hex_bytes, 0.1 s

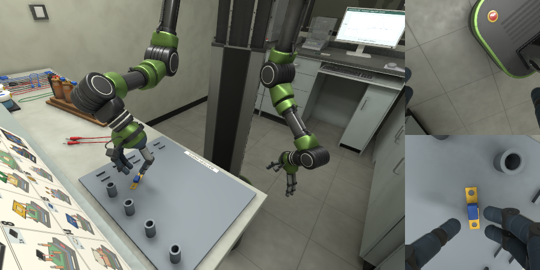R -173 426 441, 0 100 0, -99 0 16, 25, tips 0 -22 145, 12 20 147, -12 20 147. L 381 663 656, -5 99 14, -41 -15 90, 126, tips 0 75 145, 12 -74 147, -12 -74 147. Base. Camera 1337, 3 56 83, 100 -6 0

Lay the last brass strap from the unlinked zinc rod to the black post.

801802848800800800CD0800800800800800800800800800800800800800800800000800800800800800800800800800800800800
